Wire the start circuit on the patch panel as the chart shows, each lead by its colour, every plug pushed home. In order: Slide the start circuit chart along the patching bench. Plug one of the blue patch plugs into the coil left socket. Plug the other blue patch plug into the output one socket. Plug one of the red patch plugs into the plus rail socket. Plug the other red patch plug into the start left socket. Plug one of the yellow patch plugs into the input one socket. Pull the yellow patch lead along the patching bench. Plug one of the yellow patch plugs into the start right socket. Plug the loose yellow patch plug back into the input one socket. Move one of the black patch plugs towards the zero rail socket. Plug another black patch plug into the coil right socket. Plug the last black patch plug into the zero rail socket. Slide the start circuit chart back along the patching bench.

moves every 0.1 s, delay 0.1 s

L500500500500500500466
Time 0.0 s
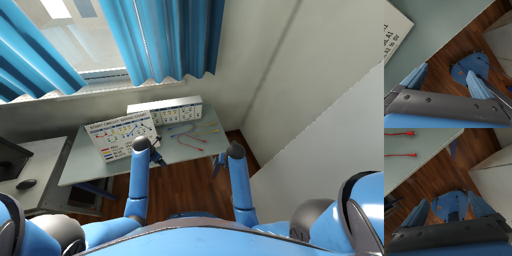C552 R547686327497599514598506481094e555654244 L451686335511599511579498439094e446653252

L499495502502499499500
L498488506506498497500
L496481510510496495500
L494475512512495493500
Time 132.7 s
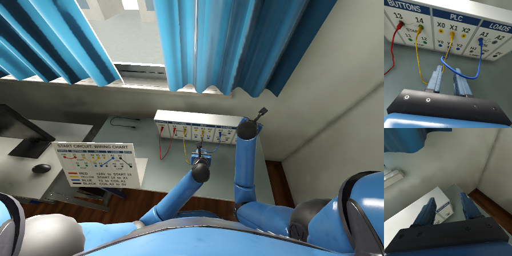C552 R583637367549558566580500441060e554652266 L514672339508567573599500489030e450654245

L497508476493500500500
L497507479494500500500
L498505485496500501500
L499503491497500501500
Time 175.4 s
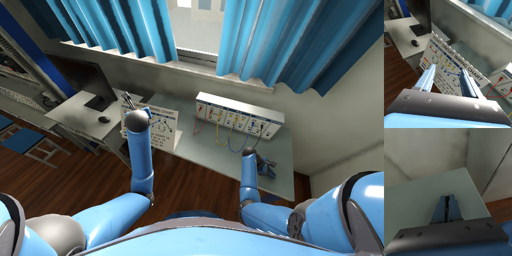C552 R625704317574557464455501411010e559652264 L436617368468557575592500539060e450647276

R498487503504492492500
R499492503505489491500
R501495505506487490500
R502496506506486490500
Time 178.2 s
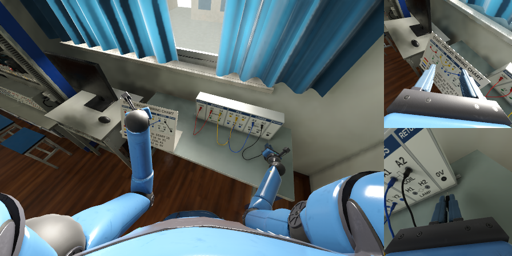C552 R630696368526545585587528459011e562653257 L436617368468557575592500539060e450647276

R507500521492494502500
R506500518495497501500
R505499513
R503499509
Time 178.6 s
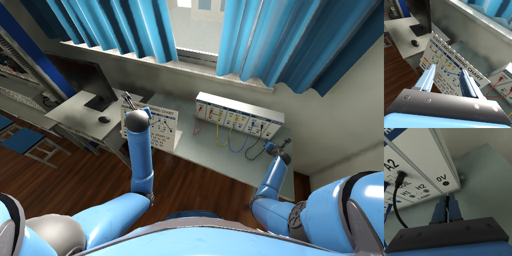C552 R633696377519555582589526462011e571650268 L436617368468557575592500539060e450647276

R501499504
hold
R500499500
R500500500
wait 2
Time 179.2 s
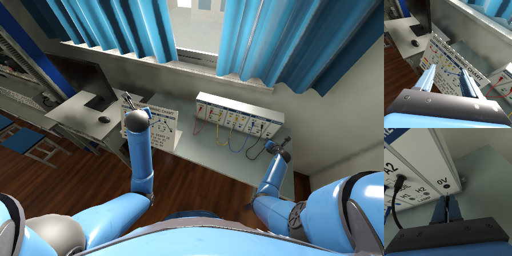C552 R634696379519555582589526462011e572649270 L436617368468557575592500539060e450647276

hold
R502499504499499500500
R504499508499499501500
R504500509499499501500
R503500508
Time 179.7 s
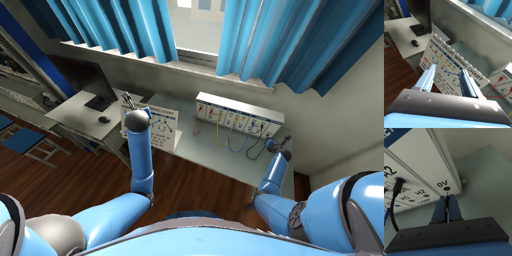C552 R635696381517556581589526463011e575648273 L436617368468557575592500539060e450647276

R503500507
R503499506
R503499506
R503500507
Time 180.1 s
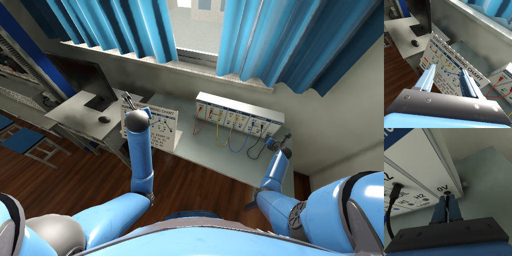C552 R636696384517556581589526463011e576647275 L436617368468557575592500539060e450647276

R504500509
R504500509
R504500510
R505500511
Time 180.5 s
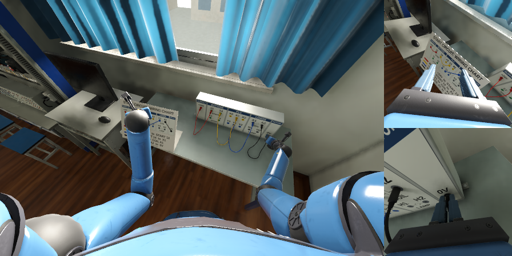C552 R637696386516556581589526464010e578646278 L436617368468557575592500539060e451647277

R504500510
R503499507
R502499503
R500499499
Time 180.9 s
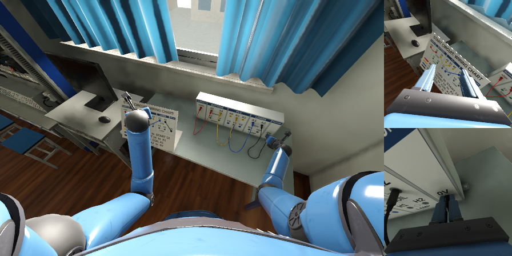C552 R637696387516557581589526463011e579645279 L436617368468557575592500539060e451647277

R499499498
hold
hold
R499499499500500500519
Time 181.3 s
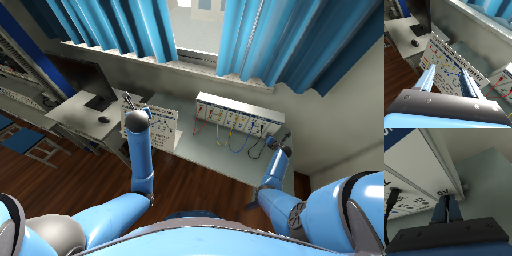C552 R637696386517556581589526463011e578646277 L436617368468557575592500539060e450647276

hold
hold
hold
R500499498
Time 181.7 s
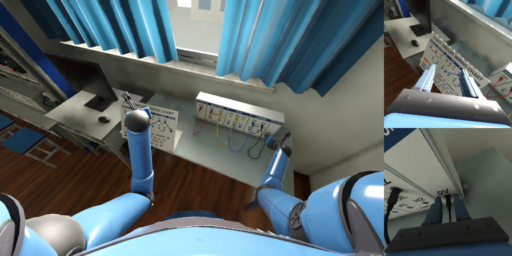C552 R637696386517556581589526463030e578646277 L436617368468557575592500539060e450647276

R499496492
R497491485500500500530
R494487479501500500500
R492483476502500499500
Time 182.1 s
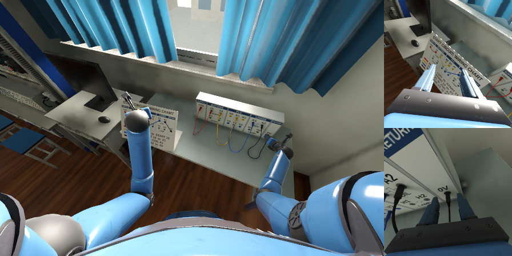C552 R636693381517556581589526463051e576647274 L436617368468557575592500539060e450647276

R488478474503500498500
R484474474504500498500
R478470475505499498500
R473466476506498498500
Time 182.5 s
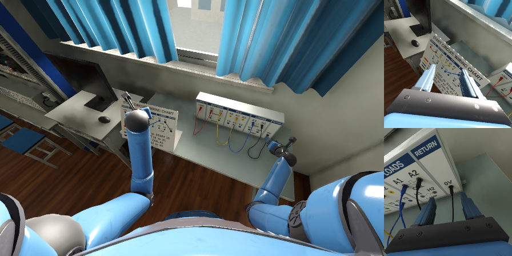C552 R630683370519551584590526464060e567652263 L436617368468557575592500539060e450647276

R469465479507497499500
R464466482506496499500
R461467485506495500500
R458469488506494500500
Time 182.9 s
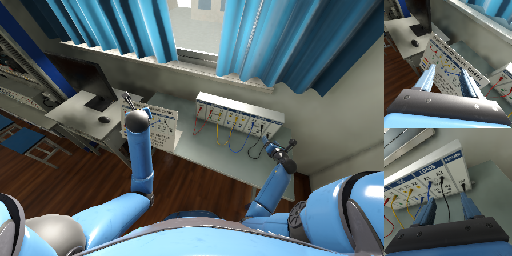C552 R615668361516544589592526471060e556654250 L436617368468557575592500539060e450647276

R456470492505492501500
R453472495504490502500
R452474499504489502500
R451476503503488502500
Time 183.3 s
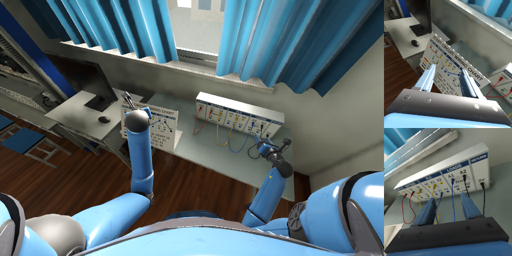C552 R596655357504538593594530484060e549653241 L436617368468557575592500539060e450647276

R449478506503486503500
R448479510503485503500
R450482514502484503500
R451485519501484504500
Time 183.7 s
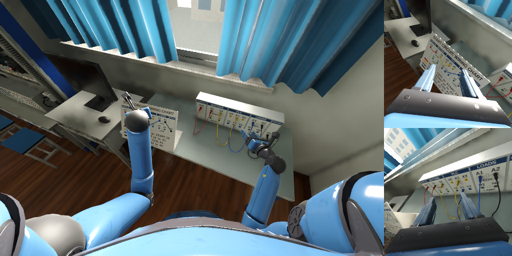C552 R571645361481534592594534507060e550653239 L436617368468557575592500539060e450647276

R453488524500484504500
R457492530499484504500
R464498536497486505500
R471504539495488505500
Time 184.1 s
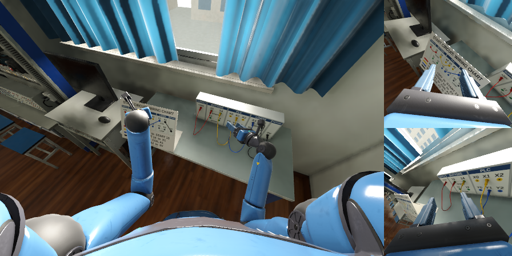C552 R555641371462533586589539525060e554654248 L436617368468557575592500539060e450647276

R480507538494491504500
R488508534494494503500
R494506524495496503500
R497504515497498502500
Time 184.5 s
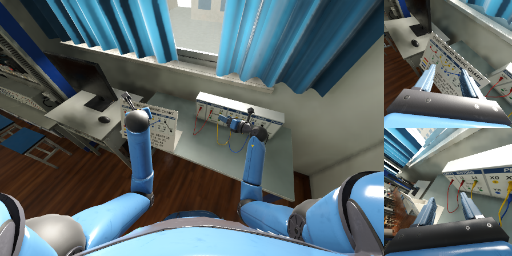C552 R547645386450537578583546531060e559652266 L436617368468557575592500539060e450647276

R499502507
hold
hold
hold
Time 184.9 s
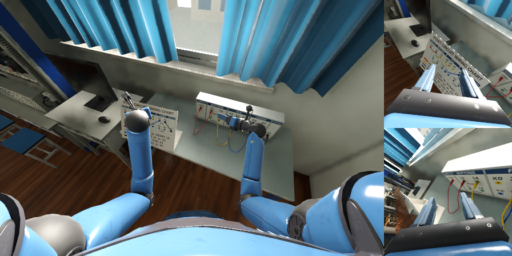C552 R547645389449538577582548531060e560651271 L436617368468557575592500539060e450647276

B500499500
B502491504
B507477510
B511462515
B513455518
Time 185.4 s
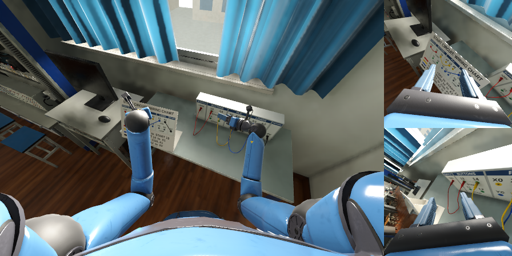C551 R547645389449538577583547531060e562651272 L437617368468557576592499539060e453647277

B513455518
B511463515
B506477510
hold
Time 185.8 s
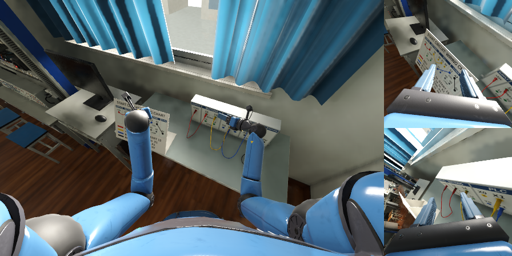C552 R545646388448538577582548531060e557651270 L436617367467557575592501539060e447647275

hold
hold
hold
hold
